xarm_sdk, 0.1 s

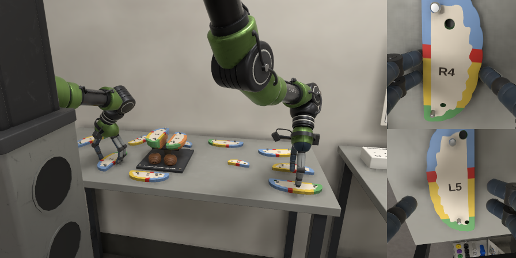R 443 -493 50, 1 0 -100, 100 -5 1, 73, tips 0 -46 145, 12 44 147, -12 45 147. L 507 161 17, 0 -1 -100, 7 100 -1, 60, tips 0 39 145, 12 -38 146, -12 -38 147. Base. Camera -372 -348 452, 93 20 -32, 21 -98 0
right.set_servo_cartesian([442.7, -492.8, 50.3, 179.2, 0.0, 87.0])
right.set_gripper_position(492)
right.move_thumb(0.0, -45.7, 145.3)
right.move_index(11.5, 44.2, 146.7)
right.move_middle(-11.5, 44.6, 146.9)
left.set_servo_cartesian([506.6, 161.1, 16.8, -179.6, 0.2, 175.8])
left.set_gripper_position(402)
left.move_thumb(0.0, 38.6, 145.1)
left.move_index(11.5, -38.1, 146.4)
left.move_middle(-11.5, -38.0, 146.7)
base.move(0.0, 0.0, 0.0)

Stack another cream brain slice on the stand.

right.set_servo_cartesian([442.6, -492.8, 50.3, 179.2, 0.0, 87.0])
right.set_gripper_position(494)
right.move_thumb(0.0, -45.9, 145.3)
right.move_middle(-11.5, 44.9, 146.9)
left.set_servo_cartesian([506.2, 160.7, 17.0, -179.5, 0.2, 175.8])
left.set_gripper_position(286)
left.move_thumb(0.0, 34.4, 145.1)
left.move_index(11.5, -34.9, 146.5)
left.move_middle(-11.5, -35.1, 146.7)
base.move(-0.1, -0.1, 0.0)
